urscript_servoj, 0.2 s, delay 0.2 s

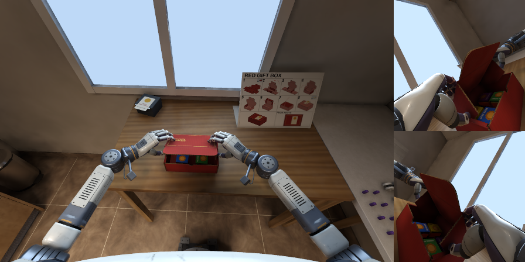R joints 5 28 -25 96 106 -25 -73, 530 -78 117, 42 60 -68, 52 46 72, 55, tips 15 12 124, 21 84 126, 4 82 125, -12 82 122, -27 84 109. L joints 5 27 -15 90 110 -41 -78, 539 126 118, 37 -63 -68, -48 50 -72, 56, tips 16 -11 124, 21 -83 125, 4 -82 125, -12 -82 122, -27 -85 109. Torso joints 841. Base. Head 0 50. Camera 127 0 709, 64 0 -77, 0 -100 0
servoj([0.0818, 0.4973, -0.4386, 1.6813, 1.8477, -0.4337, -1.2727]) # right
rq_move(108) # right
set_thumb([0.015, 0.012, 0.124]) # right
set_index([0.021, 0.084, 0.126]) # right
set_middle([0.004, 0.082, 0.125]) # right
set_ring([-0.012, 0.082, 0.122]) # right
set_little([-0.027, 0.084, 0.109]) # right
servoj([0.0896, 0.4777, -0.2655, 1.5774, 1.9192, -0.7081, -1.3623]) # left
rq_move(106) # left
set_thumb([0.016, -0.011, 0.124]) # left
set_index([0.021, -0.083, 0.125]) # left
set_middle([0.004, -0.082, 0.125]) # left
set_ring([-0.012, -0.082, 0.122]) # left
set_little([-0.027, -0.085, 0.109]) # left
set_torso([0.841])
set_base([0.000, 0.000, 0.0000])
set_head([0.0001, 0.8715])

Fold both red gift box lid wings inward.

servoj([0.2936, 0.7783, -0.6677, 1.8298, 1.4696, -0.4272, -0.6589]) # right
rq_move(115) # right
set_index([0.021, 0.079, 0.125]) # right
servoj([0.2278, 0.7136, -0.5353, 1.7732, 1.3964, -0.5487, -0.7233]) # left
rq_move(0) # left
set_thumb([0.015, 0.015, 0.122]) # left
set_index([0.021, -0.107, 0.124]) # left
set_middle([0.004, -0.106, 0.125]) # left
set_ring([-0.012, -0.106, 0.122]) # left
set_little([-0.028, -0.104, 0.102]) # left
set_base([0.000, 0.000, -0.0001])
